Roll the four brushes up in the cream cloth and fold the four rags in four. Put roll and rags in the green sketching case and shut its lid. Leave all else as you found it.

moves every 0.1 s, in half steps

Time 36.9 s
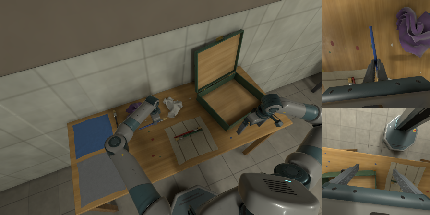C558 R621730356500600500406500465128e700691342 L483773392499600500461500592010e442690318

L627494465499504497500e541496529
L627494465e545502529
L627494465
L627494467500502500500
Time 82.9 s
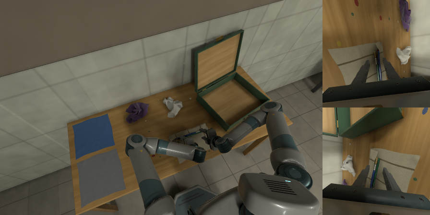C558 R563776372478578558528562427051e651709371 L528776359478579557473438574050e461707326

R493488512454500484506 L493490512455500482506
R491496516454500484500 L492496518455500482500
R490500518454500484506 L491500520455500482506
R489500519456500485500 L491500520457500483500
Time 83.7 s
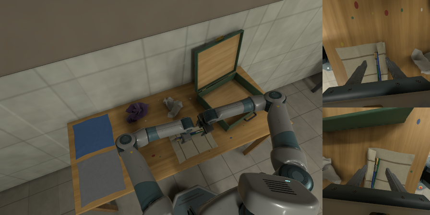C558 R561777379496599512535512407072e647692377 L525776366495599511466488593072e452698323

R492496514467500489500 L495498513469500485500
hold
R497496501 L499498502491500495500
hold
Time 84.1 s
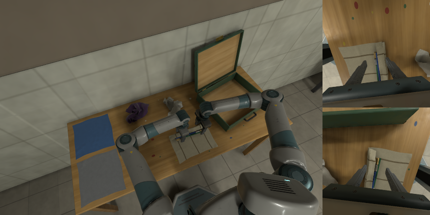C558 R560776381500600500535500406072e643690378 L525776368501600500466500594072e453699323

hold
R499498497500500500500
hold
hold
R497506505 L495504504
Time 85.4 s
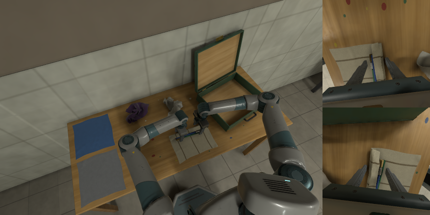C558 R559785385500600500535500406072e640695378 L523785372501600499465501594069e455702324

R499520497 L502520496
R499512497 L501512498
hold
hold
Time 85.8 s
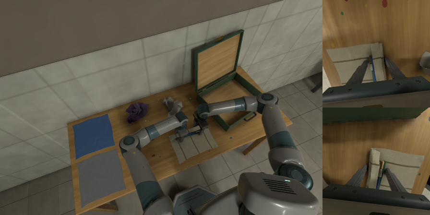C558 R559788385500600500535500406072e640697377 L524788372501600499465501594069e455704323

hold
R498498499500500500496 L498498499502500501496
R497498501 L497498501
R496498503500500500496 L496498503500500500496
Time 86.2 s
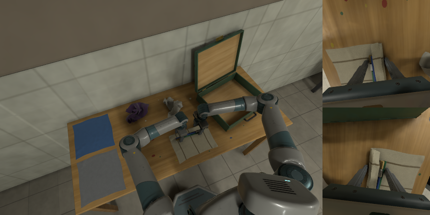C558 R558788385500600500535500406064e640697377 L523788372500600500465500594061e455704323

R496498503 L498498504
R498498504500500500496 L498498504500500500496
R498498504 L498498504
R498498504501500498496 L498498504500500500496
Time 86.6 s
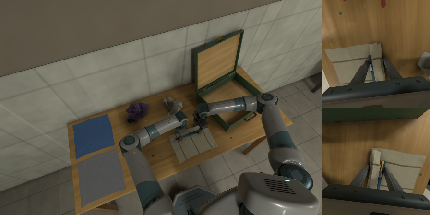C558 R558788386500600500535500406056e640697378 L523788373500600500465501594053e456704324

R496498503
R497498501500500500496 L497498501500500500496
hold
R498496499500500500496 L498498499500500500496
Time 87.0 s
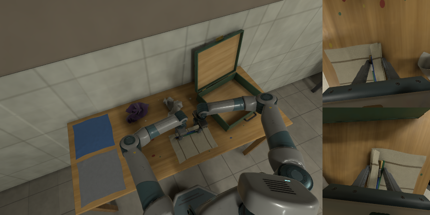C558 R558788386500600500535500406048e639697378 L523788373500600499465501594045e456704324

hold
R499498497500500500496
R499498497
R499498497500500500496 L499498497500500500496
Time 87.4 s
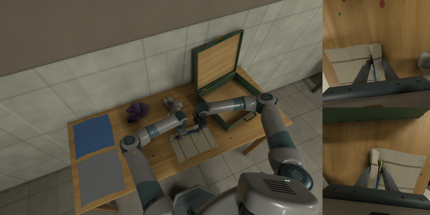C558 R558788386500600500535500406040e639697378 L523788374500600499465501594041e456704324

hold
R499498497500500500496 L499498497502500501496
hold
R501498498500500500496 L499498497500500500496
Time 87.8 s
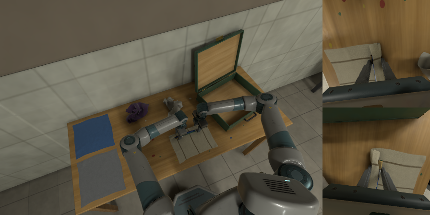C558 R558788386500600499535500406035e639697378 L523788373500600500465500594034e456704324

hold
R501498498500500500496 L498498499500500500496
R499498497
R499498497500500500496 L499498497501500498496
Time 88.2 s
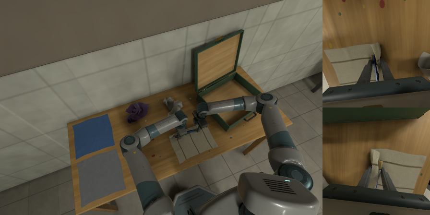C558 R558788387500600499534500406035e639697378 L523788373500600499466501594030e456704324

hold
L499498497500498500496
hold
hold
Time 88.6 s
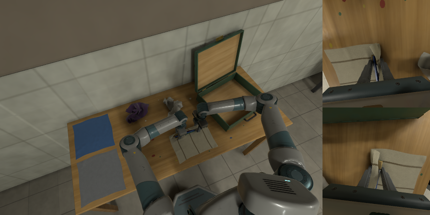C558 R558788387500600499535500406035e639697378 L523788373500600499465501594030e456704324

hold
hold
hold
hold
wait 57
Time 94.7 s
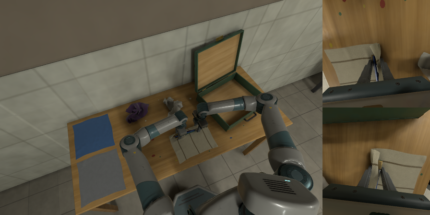C558 R558788387500600499534500406034e639697378 L523788373500600499465501594030e456704324

R499496497508498502504 L498496499508500502504
R500494496518498505500 L499494497517500507500
R500490496527498508500e523494496 L499492497526500510500
R501488494533498511500e528494495 L500488496534500512500
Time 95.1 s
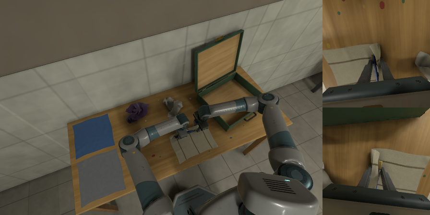C558 R558787387497599510534510407034e641697377 L523787373497600509466491593030e455704323

R500486496538498514500e527502492 L499488497538500514500
R500488496540498515500 L499488497540500515500
R500488496540498515500 L499488497541500516500
R501488494540498515500 L500488496542500514500
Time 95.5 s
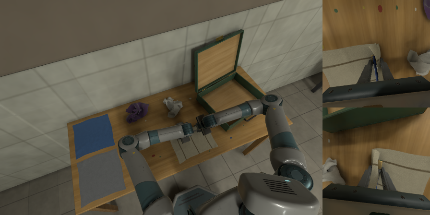C558 R558786386488594531532534412034e646698376 L523786373488594531468467589030e453703323

R501488494541498513500 L500488496542500514500
R501488494541500513500 L500488496541500513500e512514502
R500488496542498514500 L500488496541500513500e518514505
R501490494542498514500 L500490496541500513500
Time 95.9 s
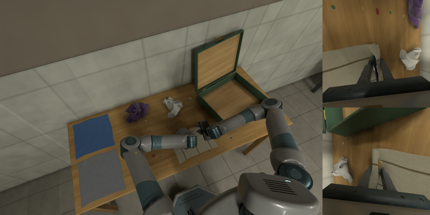C558 R558784386481583552529556422034e649704373 L523784373481584552471445578030e455705323

R501492494542498514500 L501490494542500514500
R501492494541498513500 L501490494542498514500
R502492492541500513500 L501490494542498514500
R502490492541500513500e500552479 L501490494541500516500
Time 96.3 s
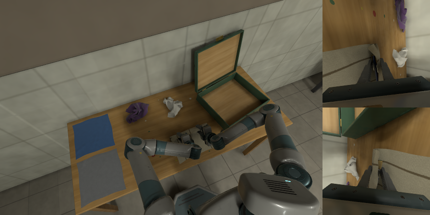C558 R558783385474567569523574437034e651713370 L523783372474567569477426563030e459711323

R502492492542500514500e495552479 L501490494541500516500
R502492492541498513500 L502492492541500513500
R501494494537498511500 L501492494536500513500
R501496494529500509500 L501494494529500509500
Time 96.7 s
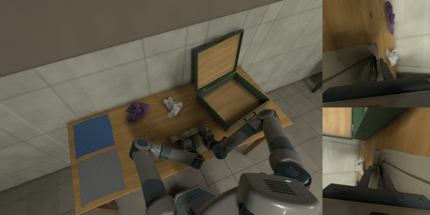C558 R559782384469548582516588455034e650721366 L524782371470549582483413546030e465717324

R501496494519500506500 L500494496519500506500
hold
R499498497
hold
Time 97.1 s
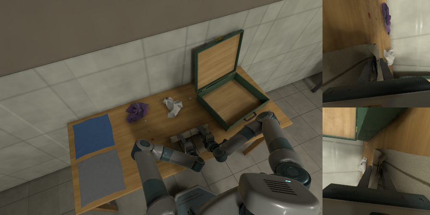C558 R559782384468542585514591460034e650725365 L524782371469543585485410540030e468719323

hold
hold
hold
hold
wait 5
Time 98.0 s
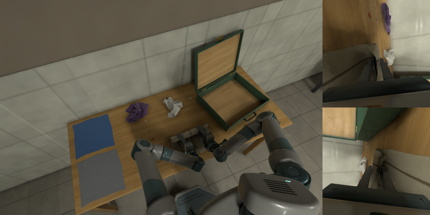C558 R559782384468542585514591460034e650725365 L524782371469543585485410541030e468719323

hold
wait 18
L499496497501500498510
L499494497501500498511
L498492499
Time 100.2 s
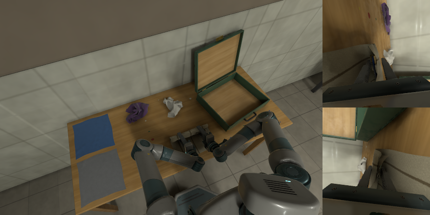C558 R559782384468543585515591460034e650725365 L524781371469543585485410540041e468719323

L499494497500500500503
L502490492
L505486482498500499500e504494505
L509480471e506494506
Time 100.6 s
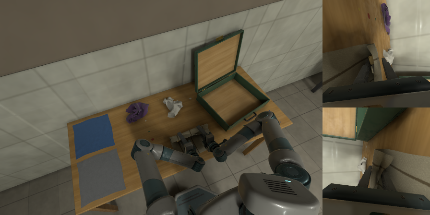C558 R559782384469542585515591460034e650725365 L524780370469543585485410541044e468719324

L510478465496500498503
L510480465490500497500
L509482471484498496500
L504488484475498491500
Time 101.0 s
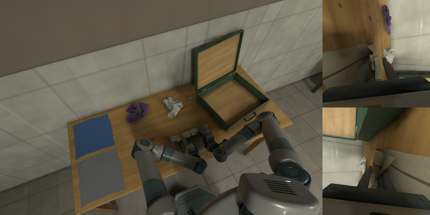C558 R559782384468542585515591460034e650725365 L526777365470548582483412545047e468718324

L501492494466500488504
L497494501460500485500
L496494503459500484500e455458496
L497494501459500484500
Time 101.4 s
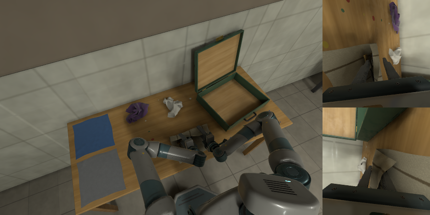C558 R559782384469542585515591460034e650725365 L526776365474566570477425562051e462713324

L496494503459500484504
L499494502459500484500
L499492502459500484500
L499490502459500484500
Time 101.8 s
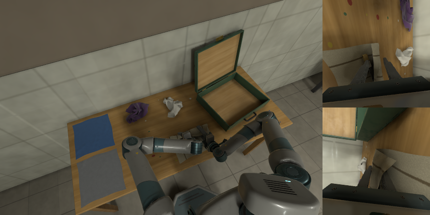C558 R559782384469542585515591460034e650725365 L526776365480583553471444578055e456707323

L497492501459500484503
L498494499457500483500e477472496
L500498500459500484500
L499502502459500482500
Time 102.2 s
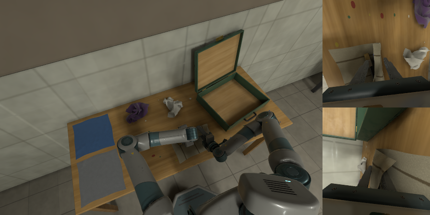C558 R559782384469543585515591460034e650725365 L525775366488594531467467588058e453702322

L499506502459500482500
L497506501459500484500
L499506502459500484500
L499506502459500484500
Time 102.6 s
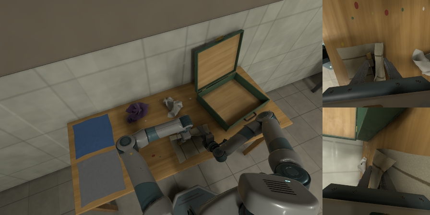C558 R559782384469543585515591460034e650725365 L525776367497600507465492593058e452702322

L499506502459500484500
L497504501459500484500
L499502502459500484500
L499502502459500484500
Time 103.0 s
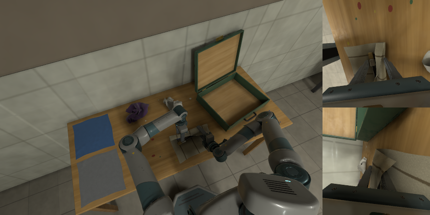C558 R559782384469543585515591460034e650725365 L525777367506598483466518592058e456704324

L499502502460500485500
L500506500467500486500
L500512496474500490500
L503518490485500494500
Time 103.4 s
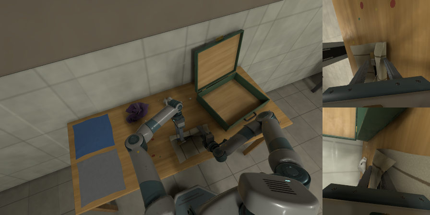C558 R559782384469543585515591460034e650725365 L525779368514592463468540586058e463707326

L502522488e512510502
L503524486498500499500
L502522488
L501514489
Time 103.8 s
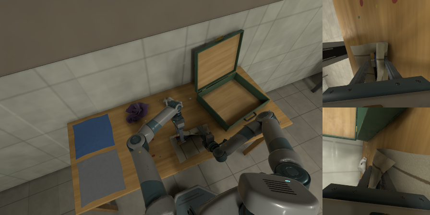C558 R559782384468543585515591460034e650725365 L526782366515590460469543585057e464708326

hold
hold
hold
hold
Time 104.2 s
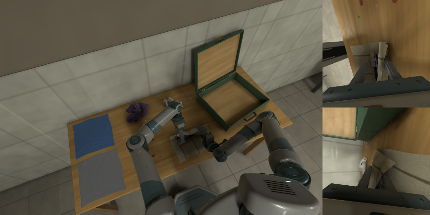C558 R559782384468542585515591460034e650725365 L526782366515591461469542585057e464708326

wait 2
L499504493
L498498495
L497490496
L496482498500500500512
L496482503511500504500
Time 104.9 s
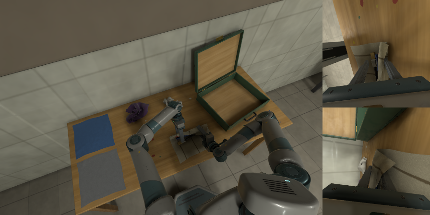C558 R559782384468543585515590460034e650725365 L526781366515591460469542585066e463708326

L495490504523500508517
L494500506532500513500
L494506506538500514506
L498516504540500515500
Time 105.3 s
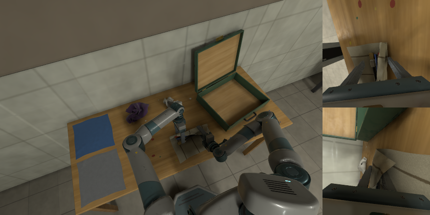C558 R559782384468542585515591460034e650725365 L525781367509596475466527590089e459706325

R499498497 L499524497541500513503
L503530490535500510500
L503528490529500509500
L503524490518500505500
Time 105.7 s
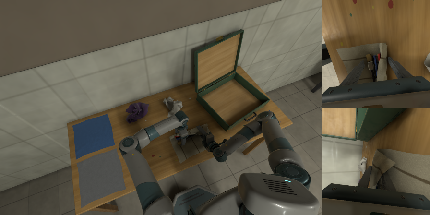C558 R559782384468542585515591460034e650725365 L525785367502600496465505594092e454707322

L503518495510500503500
L500512496
L499506497
hold
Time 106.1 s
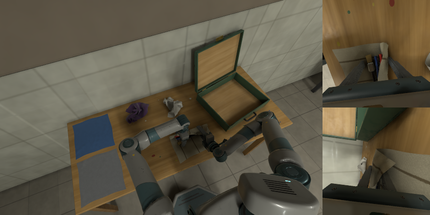C558 R559782384469543585515591460034e650725365 L525788367500600500465500594092e454708321

hold
hold
L498498499500500500495
L497498501
L498498504500500500495
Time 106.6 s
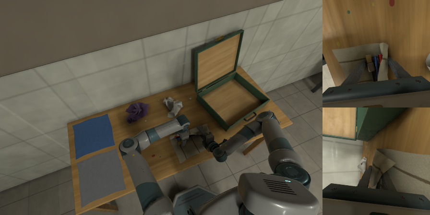C558 R559782384469542585515591460034e650725365 L525788367500600500465500594087e454708321

L498498504
L498498504500500500495
L496498503
L496498503500500500495
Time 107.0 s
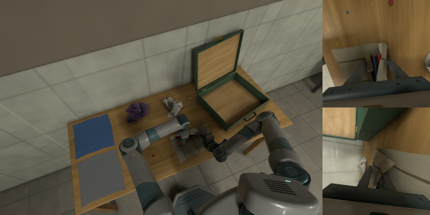C558 R559782384469542585515591460034e650725365 L525788368500600500465501594078e455708322

L496498503
L499498502500500500495
hold
L500498500500500500496
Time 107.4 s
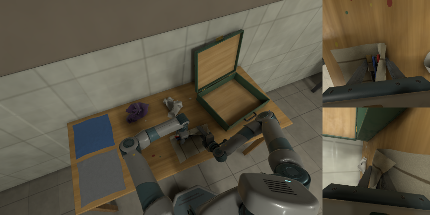C558 R559782384469542585515591460034e650725365 L525788368500600499465501594068e455708322

hold
hold
hold
L498498499500500500495
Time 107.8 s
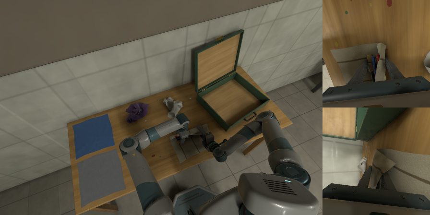C558 R559782384469542585515591460034e650725365 L525788368500600499465501594059e455708322

L497498501e501494503
L496498503500500500495
L497498505
L497498505503500499495
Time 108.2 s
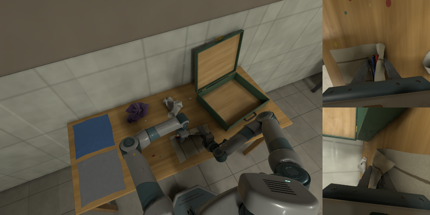C558 R559782384469542585515591460034e650725365 L524788369500600499465501594049e455707322

L497498505
L496498503501500498495
L496498503500500500500
L496498503500500500495
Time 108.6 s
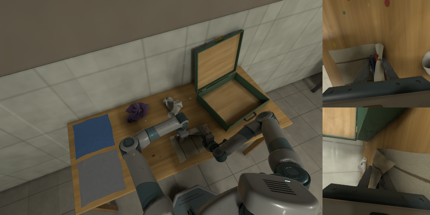C558 R559782384469542585514591460034e650725365 L524788370501600499466501594045e455707322

hold
L500498500500498500495
L498498499
hold
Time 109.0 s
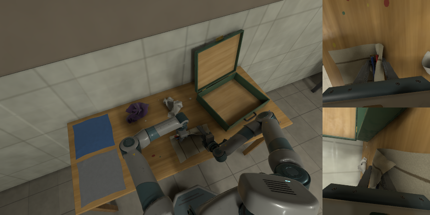C558 R559782384469542585514591460034e650725365 L524788370501600499466501594045e455707322

hold
L498498499502498501505
hold
hold
